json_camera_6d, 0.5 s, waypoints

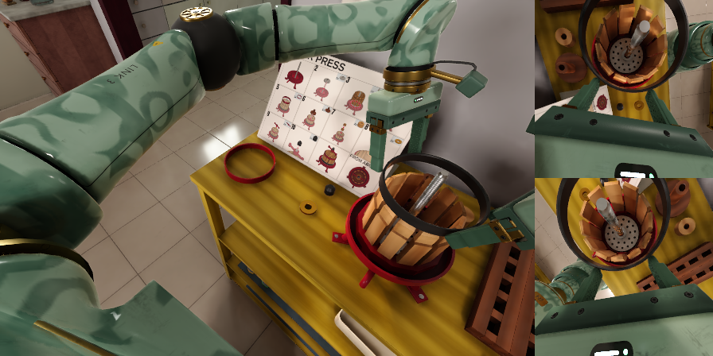R 305 72 362, -15 41 90, 90 -32 30, 81. L 234 -40 455, 14 84 52, -90 33 -29, 81. Base. Camera 1331, 0 -66 -75
{"right": {"position": [0.305, 0.072, 0.362], "rotation": [-0.412, -0.853, 0.320, 0.899, -0.322, 0.297], "gripper": 0.081}, "left": {"position": [0.234, -0.040, 0.455], "rotation": [0.418, 0.425, -0.803, -0.897, 0.331, -0.291], "gripper": 0.081}, "base": [0.000, 0.000, 0.000]}

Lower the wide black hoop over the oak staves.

{"right": {"position": [0.301, 0.074, 0.371], "rotation": [-0.411, -0.860, 0.301, 0.899, -0.327, 0.293], "gripper": 0.080}, "left": {"position": [0.235, -0.026, 0.458], "rotation": [0.407, 0.405, -0.819, -0.901, 0.328, -0.285], "gripper": 0.080}, "base": [0.000, 0.000, 0.000]}
